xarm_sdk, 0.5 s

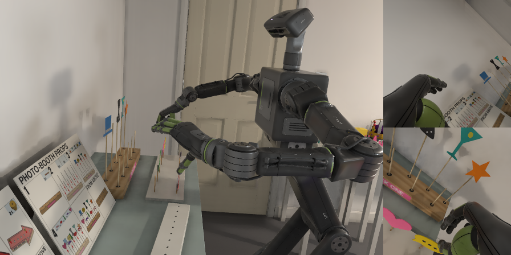R 478 -448 931, 6 0 -100, 100 -4 6, 18, tips 15 31 124, 23 63 126, 7 63 125, -10 40 66, -21 39 60. L 446 422 1107, 55 -56 -62, -43 44 -79, 96, tips 15 12 123, 21 -106 124, 4 -106 125, -13 -107 122, -28 -104 102. Base. Camera 452 1233 1371, -6 -97 -24, -100 5 8
right.set_servo_cartesian([478.4, -447.5, 931.2, 176.7, -0.1, 87.8])
right.set_gripper_position(155)
right.move_thumb(14.8, 30.5, 123.9)
right.move_index(23.4, 63.2, 125.6)
right.move_middle(6.7, 63.0, 125.3)
right.move_ring(-9.7, 40.4, 66.1)
right.move_little(-21.0, 38.8, 59.7)
left.set_servo_cartesian([445.7, 422.2, 1107.2, -128.1, -0.2, -135.5])
left.set_gripper_position(850)
left.move_thumb(15.0, 12.0, 123.1)
left.move_index(21.1, -105.7, 124.2)
left.move_middle(4.0, -106.2, 125.3)
left.move_ring(-12.5, -106.9, 121.5)
left.move_little(-28.1, -104.4, 102.2)
base.move(0.0, 0.0, 0.0)

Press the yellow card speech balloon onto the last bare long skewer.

right.set_servo_cartesian([476.9, -447.7, 928.1, 176.7, 0.4, 87.8])
right.move_thumb(14.8, 30.6, 123.9)
right.move_index(23.1, 63.0, 125.5)
right.move_middle(6.7, 63.1, 125.2)
right.move_ring(-9.7, 40.5, 65.7)
right.move_little(-20.8, 38.7, 59.7)
left.set_servo_cartesian([445.9, 422.2, 1107.2, -128.2, -0.2, -135.5])
base.move(0.0, -0.1, 0.0)
